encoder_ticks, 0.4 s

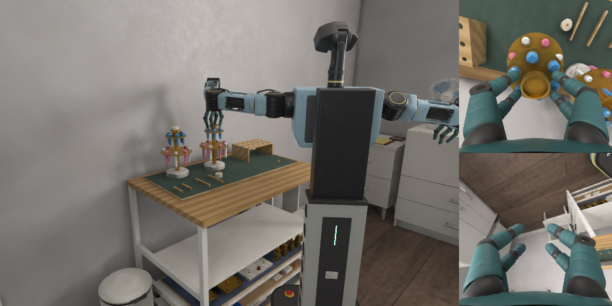R joints -45 78 55 74 -82 81 37, 401 -626 216, 37 18 -91, -45 90 0, 34, tips 18 -25 131, 19 25 131, -19 25 131, -19 -25 131. L joints 93 75 -83 71 87 -99 -33, 468 546 259, 0 1 -100, -88 48 1, 48, tips 18 32 131, 19 -32 131, -19 -32 131, -19 32 131. Torso joints 736. Base. Camera -1276 296 606, 96 9 -28, 9 -100 0
1531,2933,2677,2893,1120,2971,2472,34,18,-25,131,19,25,131,-19,25,131,-19,-25,131,3107,2899,1098,2851,3038,920,1672,48,18,32,131,19,-32,131,-19,-32,131,-19,32,131,736,0,0,2048

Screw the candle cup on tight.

1530,2933,2677,2893,1120,2971,2472,33,18,-25,131,19,25,131,-19,25,131,-19,-25,131,3082,2895,1131,2846,3031,912,2363,49,18,33,131,19,-33,131,-19,-34,131,-19,32,131,736,0,0,2048
